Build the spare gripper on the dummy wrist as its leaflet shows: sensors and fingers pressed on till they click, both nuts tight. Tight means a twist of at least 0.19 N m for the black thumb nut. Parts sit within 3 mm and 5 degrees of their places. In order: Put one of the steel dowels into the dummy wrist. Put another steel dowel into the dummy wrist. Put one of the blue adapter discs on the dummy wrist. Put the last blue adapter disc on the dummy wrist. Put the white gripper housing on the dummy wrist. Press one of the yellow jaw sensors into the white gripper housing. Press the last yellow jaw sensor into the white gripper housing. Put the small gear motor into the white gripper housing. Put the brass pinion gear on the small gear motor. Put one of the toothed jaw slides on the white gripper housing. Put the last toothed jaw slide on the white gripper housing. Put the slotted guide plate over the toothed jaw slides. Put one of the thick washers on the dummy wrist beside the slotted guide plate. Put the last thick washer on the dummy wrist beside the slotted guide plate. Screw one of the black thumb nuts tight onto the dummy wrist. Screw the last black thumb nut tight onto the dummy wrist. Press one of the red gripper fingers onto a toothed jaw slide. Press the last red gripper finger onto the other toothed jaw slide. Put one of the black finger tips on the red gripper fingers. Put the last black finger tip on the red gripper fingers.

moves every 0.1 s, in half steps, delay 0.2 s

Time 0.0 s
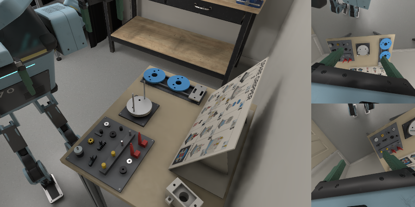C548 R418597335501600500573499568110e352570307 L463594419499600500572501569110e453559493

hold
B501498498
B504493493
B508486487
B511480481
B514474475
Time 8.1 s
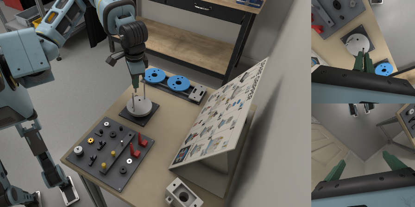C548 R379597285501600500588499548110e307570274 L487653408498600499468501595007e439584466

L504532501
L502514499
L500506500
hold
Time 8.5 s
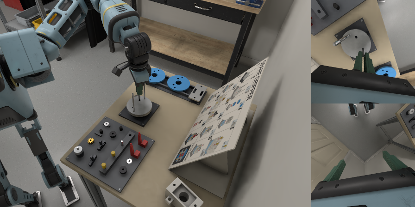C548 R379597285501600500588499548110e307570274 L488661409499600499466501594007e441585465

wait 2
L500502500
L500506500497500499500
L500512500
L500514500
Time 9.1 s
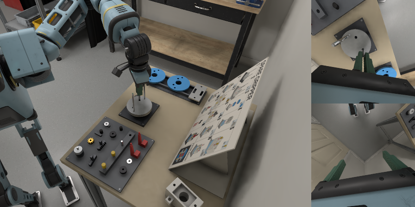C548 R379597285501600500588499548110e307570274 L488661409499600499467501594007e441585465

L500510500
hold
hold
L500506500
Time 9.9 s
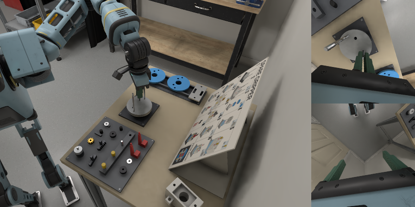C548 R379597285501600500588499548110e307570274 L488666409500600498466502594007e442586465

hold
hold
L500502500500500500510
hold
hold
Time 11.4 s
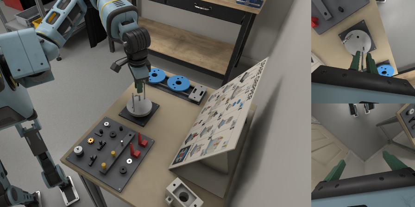C548 R379597285501600500588499548110e307570274 L488650405500600499463501593020e440582464

L477474402501462502500
L474502395501460502500
L474520395498460501500
L474530395498460501500
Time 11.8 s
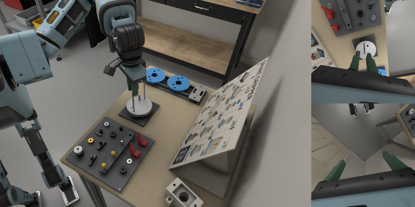C548 R379597285501600500588499548110e307570274 L483643386499600500440499580020e449577454

L475534397498460501500
L477546402498462501500
L480560412498466501500e564528426
L485568440498476501500e557548448
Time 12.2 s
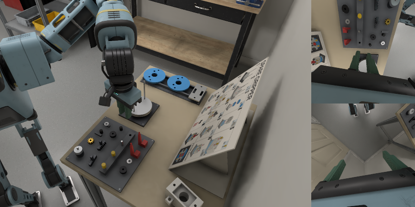C548 R379597285501600500588499548110e307570274 L478651365499600500420499559020e463577438

L491566467497486499500e538542469
L498548486
L498530494
L499514498
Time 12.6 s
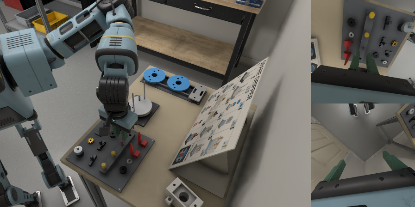C548 R379597285501600500588499548110e307570274 L475663356499600500413499549020e472584429

hold
hold
L500510500
L501520502
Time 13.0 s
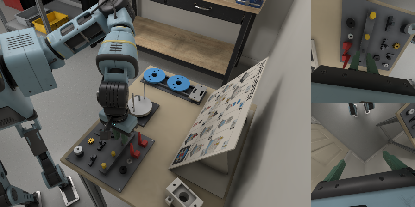C548 R379597285501600500588499548110e307570274 L475665356499600500413500550020e472585429

L503522501
L502518499
L500510500
hold
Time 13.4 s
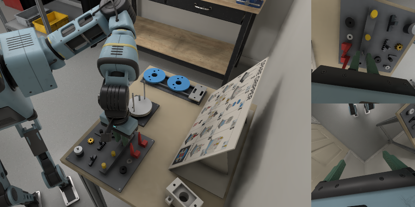C548 R379597285501600500588499548110e307570274 L475669356499600500413499550020e473587428

hold
hold
L500500500500500500480
hold
hold
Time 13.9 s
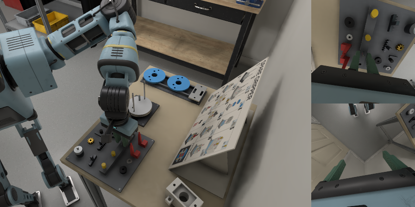C548 R379597285501600500588499548110e307570274 L475669356499600500413500550019e474587428

hold
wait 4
L500488500
L500476500
L500466500
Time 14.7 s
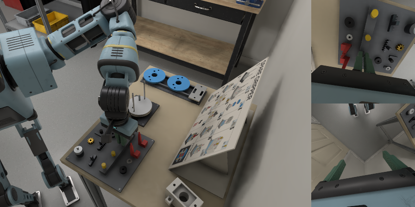C548 R379597285501600500588499548110e307570274 L475669356499600500413499550007e473587429

L501460502501498502500
L504454518501492502500
L508448537500482500500e466472538
L510440562502470499500e441450553
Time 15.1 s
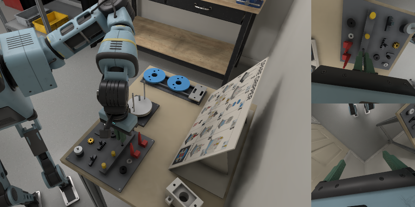C548 R379597285501600500588499548110e307570274 L475662357499600500413499549007e471584432

L512432580502462499500e424448565
L513430591500458500500e415456570
L513432592500456500500
L516436594503454501500
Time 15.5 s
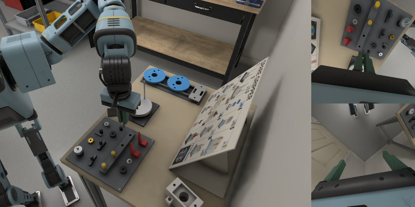C548 R379597285501600500588499548110e307570274 L478648371499600499404499527007e456574445

L516444594503454501500e434504557
L514478588502456499500e459536562
L515520577502464499500e476548554
L511566547503478501500e495538531
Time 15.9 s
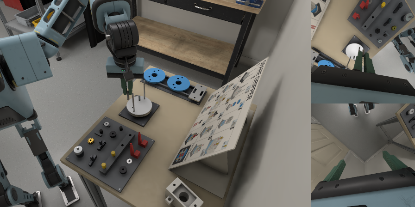C548 R379598284501600500588499548110e307570273 L481636390499600498400499493007e441575458

L505596515e514528510
L500596500
L499578498
L500552500
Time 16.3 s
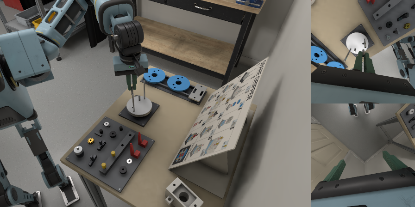C548 R379597285501600500588499548110e307570274 L483651399498600499402498480007e443582462

L499532498499500498500
L499514498
hold
hold
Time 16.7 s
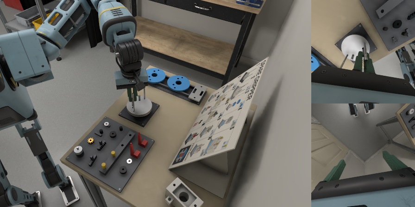C548 R379597285501600500588499548110e307570274 L482661398499600499402499480007e445583461

L500502500
L502506499
L502512499
L500514500
L498510501
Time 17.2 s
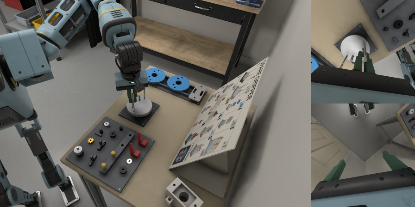C548 R379597285501600500588499548110e307570274 L482662398499600499402499480007e446583461

hold
hold
hold
L500506500
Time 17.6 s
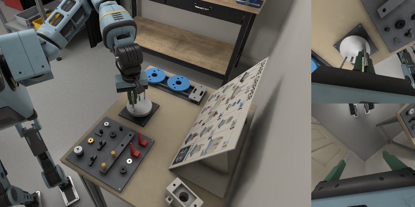C548 R379597285501600500588499548110e307570274 L482664398499600499402499480007e446583461

L500512500
L500514500
L500510500
hold
L500502500
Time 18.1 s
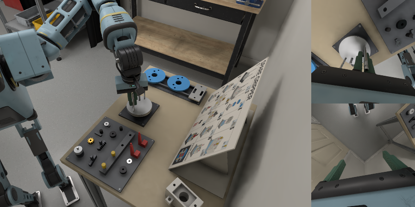C548 R379597285501600500588499548110e307570274 L482666398499600499402499480007e447583461

hold
hold
L500502500500500500510
hold
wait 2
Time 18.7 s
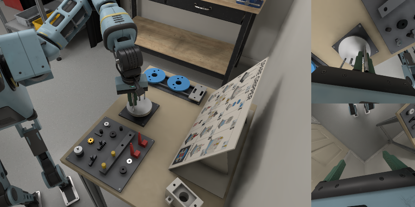C548 R379597285501600500588499548110e307570274 L482666398499600499402499480015e447583461

hold
hold
L500484500500500500540
L500464500500500500540
L501440504500500500540
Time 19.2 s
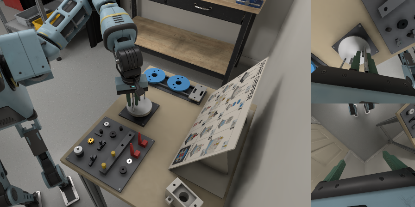C548 R379597285501600500588499548110e307570274 L482665398499600499402499480019e446583461

L504424511500500500540
L512414532500500500540e464492518
L522418554501502502540
L532452578501502502533
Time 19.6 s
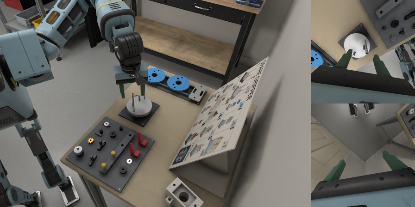C548 R379597284501600500588499548110e307570274 L484650401500600499402500480077e440581463

L537492595500500500500e469534533
L540526598e476548537
L540546596e483538526
L537556595e487526517
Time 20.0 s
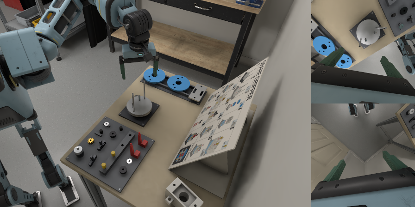C548 R379597285501600500588499548110e307570273 L491646420499600498402499481110e433586470

L537558593502502499500e492524513
L538560591e499526511
L537560587e505528509
L530558572
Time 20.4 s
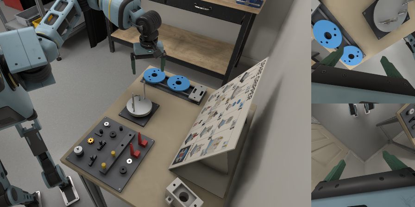C548 R379597285501600500588499548110e307570274 L499658440499600498402499481110e431592473

L522552554
L512540530
L505526509
L502514499
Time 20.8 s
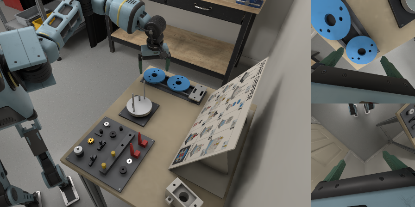C548 R379597285501600500588499548110e307570274 L504669452500600499402499481110e433596474

hold
hold
hold
L500508500
L500518500
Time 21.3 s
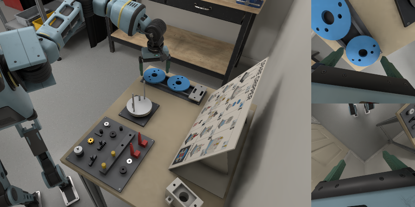C548 R379597285501600500588499548110e307570274 L504671452500600499402500481110e433597474

L502520499
L500516500
hold
L499502498
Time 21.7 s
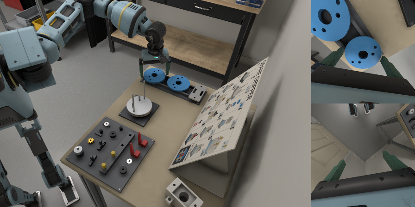C548 R379597285501600500588499548110e307570274 L504674452500600499402500481110e434598474

hold
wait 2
L500500500498500501483
hold
L500500500500500500500
